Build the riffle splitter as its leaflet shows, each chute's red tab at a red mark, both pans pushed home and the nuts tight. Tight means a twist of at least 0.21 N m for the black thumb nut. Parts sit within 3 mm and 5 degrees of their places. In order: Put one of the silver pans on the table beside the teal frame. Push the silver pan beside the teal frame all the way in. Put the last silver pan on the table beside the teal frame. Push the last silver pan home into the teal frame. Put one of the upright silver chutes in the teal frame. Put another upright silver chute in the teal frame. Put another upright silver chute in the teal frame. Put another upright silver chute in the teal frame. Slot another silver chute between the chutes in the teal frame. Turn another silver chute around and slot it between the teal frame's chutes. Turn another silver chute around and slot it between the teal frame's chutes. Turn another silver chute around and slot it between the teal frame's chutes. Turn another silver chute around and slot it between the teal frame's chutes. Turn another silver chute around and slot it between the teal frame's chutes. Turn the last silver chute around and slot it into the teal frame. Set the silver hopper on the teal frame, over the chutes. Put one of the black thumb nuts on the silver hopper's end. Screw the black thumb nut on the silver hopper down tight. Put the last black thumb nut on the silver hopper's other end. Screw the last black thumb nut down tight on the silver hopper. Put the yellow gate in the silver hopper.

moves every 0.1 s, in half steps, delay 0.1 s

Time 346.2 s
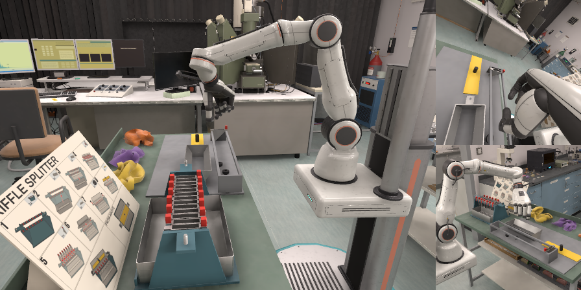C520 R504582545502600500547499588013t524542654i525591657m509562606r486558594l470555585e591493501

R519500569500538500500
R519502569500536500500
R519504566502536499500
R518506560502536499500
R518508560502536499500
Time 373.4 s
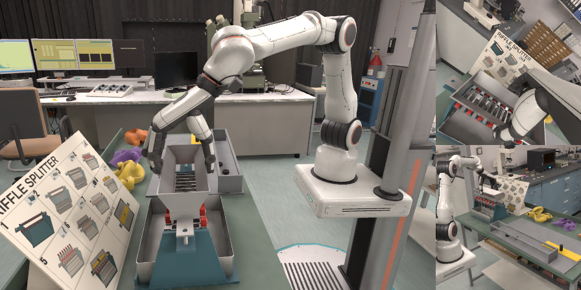C520 R483573403505600501401505490087t521501676i530610678m506610678r482612673l462624656e592496476

R502496503
hold
R503494505
hold
hold
R502496503
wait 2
R501498502t500528501i499485498
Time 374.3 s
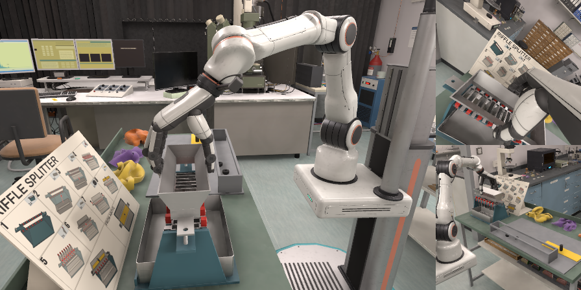C520 R483572403505600501401505489087t521501676i530610678m506610678r482612673l462624656e592496476

R503500501
R504504500503500501500
R506502501
R504502502
R501502502
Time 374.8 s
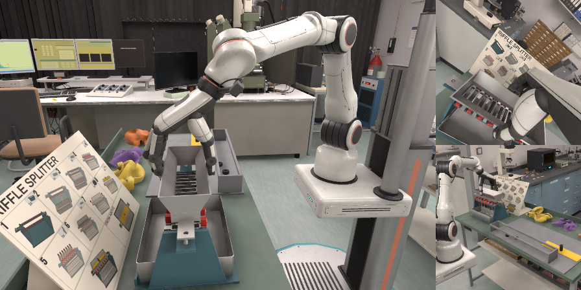C520 R483574403505600502401505490088t521501677i530610678m506610678r482612673l461624656e592496476

R501502502
R501504502
R502504503
R502506503
R502506503
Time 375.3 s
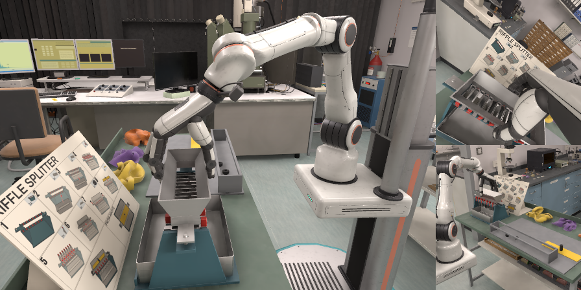C520 R483576403505600502401505490088t521501677i530610678m506610678r482612673l461625656e592496475

R501508502
R503508501
R504506502
R502502503
hold
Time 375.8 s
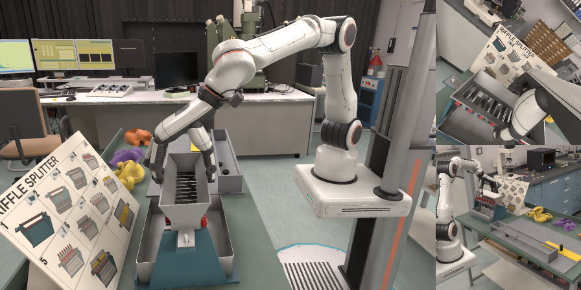C520 R483579403505600502401505489088t521501677i530610678m506610678r482612673l461625656e592496475

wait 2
R501500502t500514501i500492499m500496499r500498500l500501500
Rt501500500i500499500m500499500r500499500l500500501
Rt500499500i500501500m500501500r500501500l500501500
R504500502t500499500i500502500m500502500r500502500l500501500
Rt500499500i500503500m500503500r500503500l500503499
Rt500499500i500503500m500503500r500503500l500503499
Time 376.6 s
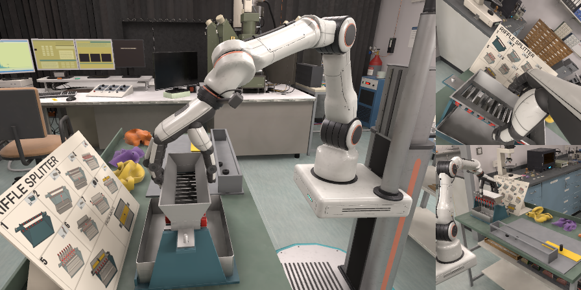C520 R483579403505600502401505490092t521498676i530611678m506611678r482613673l461626655e592496475

Rt500493500i500513500m500512500r500512500l499509497
Rt500491500i500520500m500520500r500520500l499511496
Rt500495500i500517500m500518500
Rt500501501l500503499
R504494502t500504501l500499500
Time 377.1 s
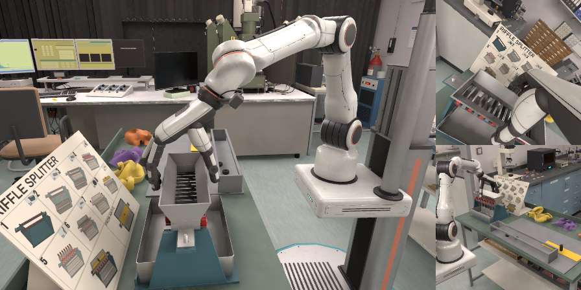C520 R483580403505600502401505490122t521489676i530632678m506632678r482633673l460637651e592496475

R509486503t500504500
R511472502t500504500
R507460503t500504500
R502456503t500504500l499505498
R502464503t500503500
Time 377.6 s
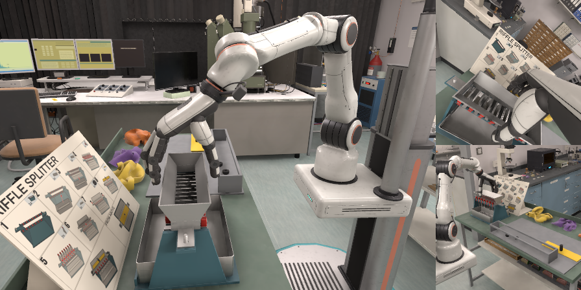C520 R484574403505600502401505490117t521495677i530634678m506634678r482635673l462631654e593495476

R501476502l499505498
R501488502
hold
hold
R502498503
R502498506 B500501500
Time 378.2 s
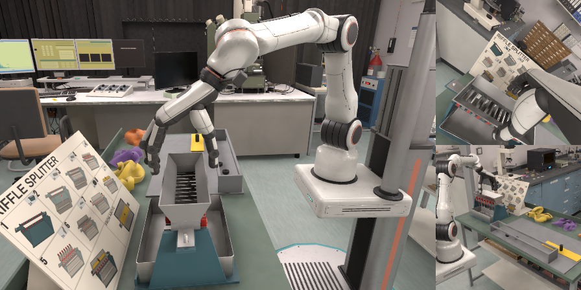C520 R484569403505600502401505490114t521498677i530634678m506634678r482635673l461634652e594495476

R501498509 B500503500
R501498509 B500504500
R502498511 B500505500
R501496516 B500506500
R502496518 B499508500
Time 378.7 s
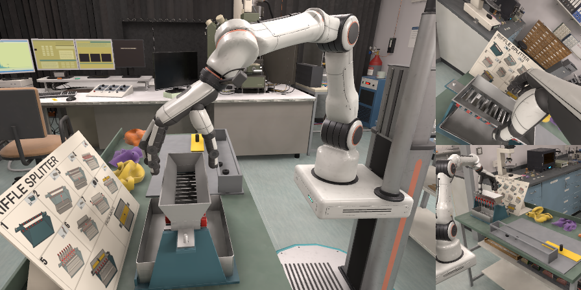C520 R484569404505600502401505490114t521498677i530634678m506634678r482635673l461634652e594495476

R500498519 B499509500
R501498521 B500510500
R500498526 B500511500
R499498527 B500512500
R499496527 B499513500
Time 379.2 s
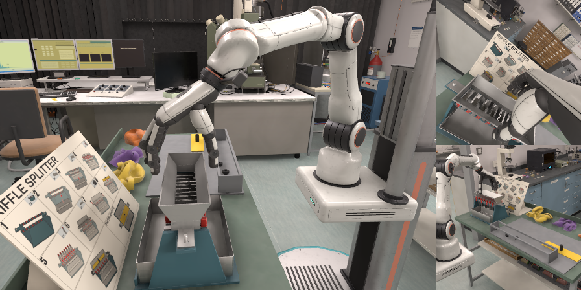C520 R484569403505600502401505490114t521498677i530634678m506634678r482635673l461634652e596494473

R500496529 B499514500
R501498531 B500514500
R500498533 B500515500
R498498534 B499516500
R500498533 B499516500
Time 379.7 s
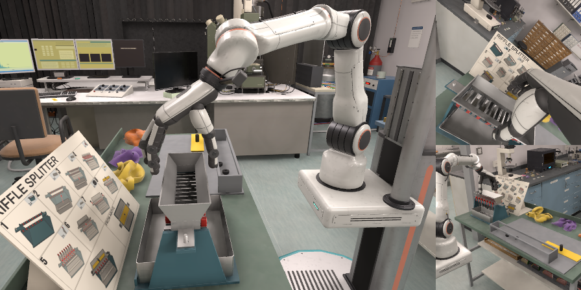C520 R484569403505600502401505489114t521498677i530634678m506634678r482635673l461634652e599493469

R500498533 B500516500
R500498536 B500517500
R500498536 B499517500
R500498536 B499517500
R500498536 B499516500
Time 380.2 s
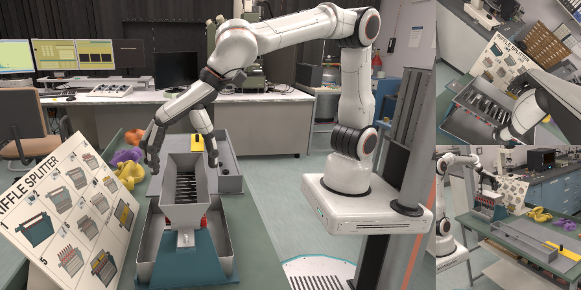C520 R484569403505600502401505489114t521498677i530634678m506634678r482635673l461634652e602491463

R498496534 B500516500
R500498533 B500516500
R498498534 B500517500
R499498532 B499516500
R499498532 B499515500
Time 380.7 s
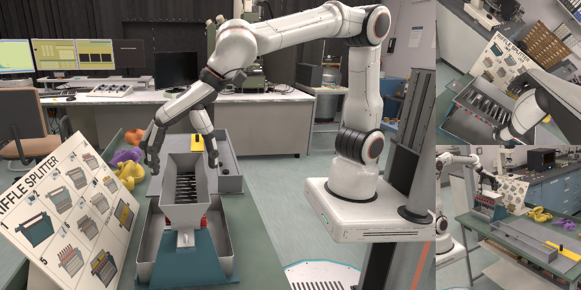C520 R484569403505600502401505489114t521498677i530634678m506634678r482635673l461634652e605491457

R502498529 B499513500
R500498529 B500513500
R499498527 B500513500
R499498524 B500512500
R501498523 B499510500
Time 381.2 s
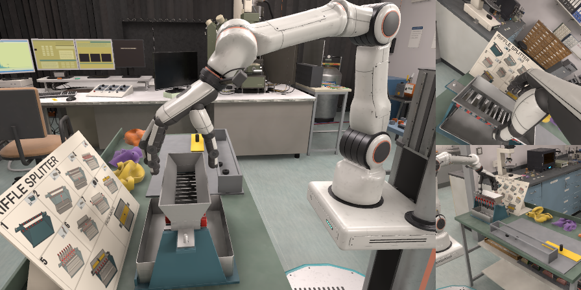C520 R484569403505600502401505489114t521498677i530634678m506634678r482635673l461634652e608490452

R501498521 B499509500
R502498518 B500508500
R499498517 B500507500
R499498513 B500506500
R502498511 B500505500
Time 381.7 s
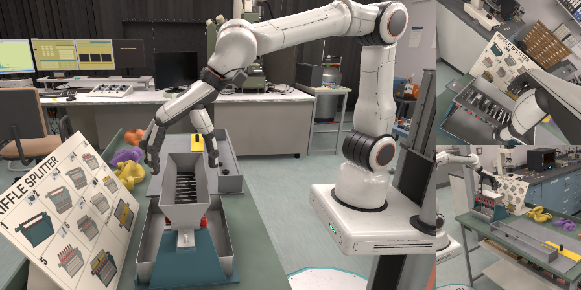C520 R484569403505600502401505490114t521498677i530634678m506634678r482635673l461634652e609490448

R503498508 B500503500
B500502500
R500498504
hold
hold
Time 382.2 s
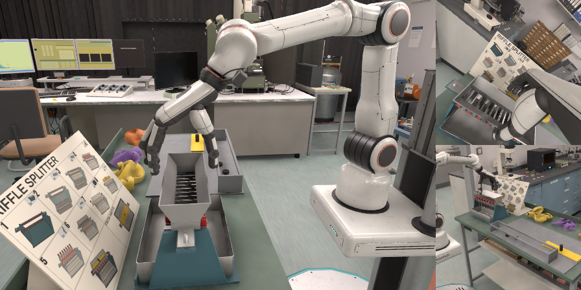C520 R484569403505600502401505490114t521498677i530634678m506634678r482635673l461634652e610490447

hold
Ri499501500m500497500
Rt500496500i497506500m500471493r500484499l500498501
Rt500491499i494510499m501445471r500451485l504465504
Rt501488499i494506500m502439441r502431451l509429481
Rt500491498i495507498m502465444r504446433l508432447
